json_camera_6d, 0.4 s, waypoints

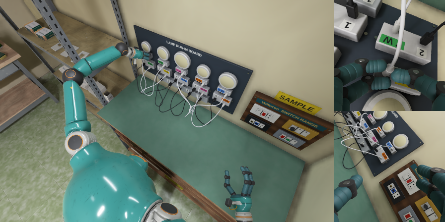R 294 263 720, 1 -87 49, 46 -43 -78, 79, tips 0 -48 146, 12 47 147, -12 48 147. L -136 -360 1139, 49 -7 87, -86 -20 47, 2, tips 0 11 128, 12 -11 130, -12 -5 127. Base. Camera 1024, -7 -55 -83
{"right": {"position": [0.294, 0.263, 0.720], "rotation": [-0.888, -0.234, -0.396, 0.460, -0.433, -0.775], "gripper": 0.079, "thumb": [0.000, -0.048, 0.146], "index": [0.012, 0.047, 0.147], "middle": [-0.012, 0.048, 0.147]}, "left": {"position": [-0.136, -0.360, 1.139], "rotation": [-0.140, 0.978, 0.154, -0.859, -0.197, 0.472], "gripper": 0.002, "thumb": [0.000, 0.011, 0.128], "index": [0.012, -0.011, 0.130], "middle": [-0.012, -0.005, 0.127]}, "base": [0.000, 0.000, 0.000]}

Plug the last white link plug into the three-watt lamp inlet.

{"right": {"position": [0.294, 0.264, 0.720], "rotation": [-0.889, -0.232, -0.395, 0.458, -0.433, -0.777], "gripper": 0.080, "thumb": [0.000, -0.048, 0.146], "index": [0.012, 0.048, 0.147], "middle": [-0.012, 0.047, 0.146]}, "left": {"position": [-0.130, -0.366, 1.140], "rotation": [-0.142, 0.978, 0.155, -0.858, -0.200, 0.473], "gripper": 0.000, "thumb": [0.000, 0.004, 0.125], "index": [0.012, -0.003, 0.126], "middle": [-0.012, -0.002, 0.127]}, "base": [0.000, 0.000, -0.001]}
